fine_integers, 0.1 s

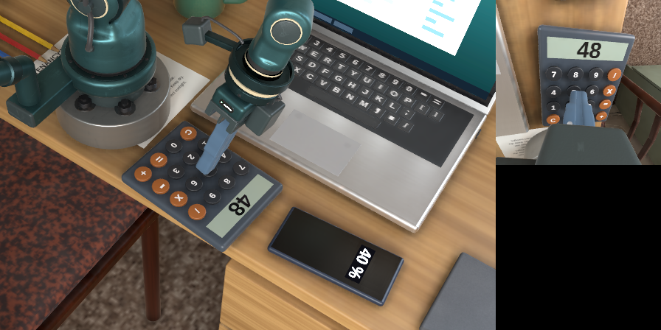R 167 -27 777, -23 -20 -95, -5 -98 22, 0. Camera 465 -505 1508, -28 54 -79, 84 54 8
16725,-2701,77749,29092,-1053,-3292,0

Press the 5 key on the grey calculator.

16373,-2710,77146,29093,-1066,-3329,148
